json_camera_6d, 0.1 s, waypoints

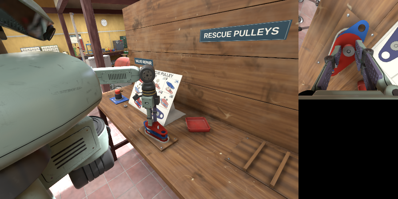R 11 107 684, 8 90 42, 31 -43 85, 32. Base. Camera 467, -8 -90 -42
{"arm": {"position": [0.011, 0.107, 0.684], "rotation": [-0.946, -0.069, 0.316, 0.315, -0.425, 0.849], "gripper": 0.032}, "base": [0.000, 0.000, 0.000]}

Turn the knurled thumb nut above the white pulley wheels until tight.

{"arm": {"position": [0.011, 0.107, 0.685], "rotation": [-0.945, -0.071, 0.320, 0.318, -0.424, 0.848], "gripper": 0.013}, "base": [0.000, 0.000, 0.000]}
